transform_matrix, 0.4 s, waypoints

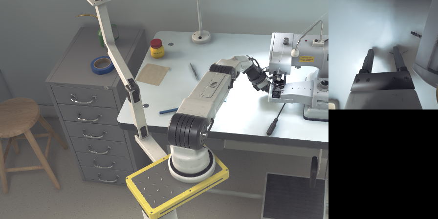R 687 322 15, 52 -29 -81, -49 -87 0, 45. Camera -312 -818 1328, 30 68 -67, 85 -50 -12
matrix: 0.704 -0.486 0.518 0.687 -0.391 -0.874 -0.288 0.322 0.592 0.000 -0.806 0.015; gripper: 0.045

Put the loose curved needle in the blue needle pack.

matrix: 0.854 -0.488 0.181 0.618 -0.477 -0.873 -0.100 0.359 0.207 0.000 -0.978 0.013
